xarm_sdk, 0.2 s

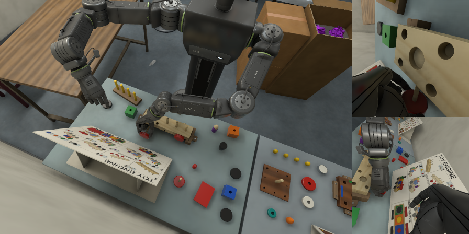R 507 -338 207, 0 0 -100, 57 82 0, 38, tips 13 4 105, 12 74 105, 5 36 63, -9 34 55, -18 33 50. L 529 -173 34, 65 17 -74, 8 95 29, 26, tips 13 -14 104, 12 -68 105, 5 -38 53, -9 -35 47, -18 -35 43. Base. Camera 788 8 801, -45 -9 -89, -30 95 6
right.set_servo_cartesian([506.7, -338.3, 206.6, 180.0, 0.0, 145.2])
right.set_gripper_position(402)
right.move_thumb(12.7, 4.4, 104.7)
right.move_index(12.3, 74.0, 105.3)
right.move_middle(5.4, 36.3, 62.6)
right.move_ring(-8.6, 33.9, 55.1)
right.move_little(-18.1, 32.8, 49.6)
left.set_servo_cartesian([528.7, -173.5, 34.3, 158.4, 37.4, 161.6])
left.set_gripper_position(277)
left.move_thumb(12.8, -14.1, 104.4)
left.move_index(12.2, -68.2, 105.2)
left.move_middle(5.2, -37.8, 52.9)
left.move_ring(-8.7, -35.0, 47.3)
left.move_little(-18.2, -35.2, 42.9)
base.move(0.0, 0.0, 0.0)

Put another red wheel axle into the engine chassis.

right.set_servo_cartesian([506.9, -338.2, 206.5, 180.0, 0.0, 145.2])
right.set_gripper_position(403)
right.move_thumb(12.2, 4.9, 104.7)
right.move_index(12.4, 74.2, 105.3)
right.move_middle(5.4, 36.3, 62.7)
right.move_ring(-8.7, 33.9, 54.3)
right.move_little(-17.9, 32.8, 49.8)
left.set_servo_cartesian([525.6, -173.4, 34.9, 168.3, 30.0, 169.2])
left.set_gripper_position(117)
left.move_thumb(13.6, -32.2, 100.5)
left.move_index(14.1, -49.5, 102.3)
left.move_middle(5.2, -37.8, 52.8)
left.move_ring(-8.9, -35.2, 47.2)
left.move_little(-17.9, -35.2, 42.8)
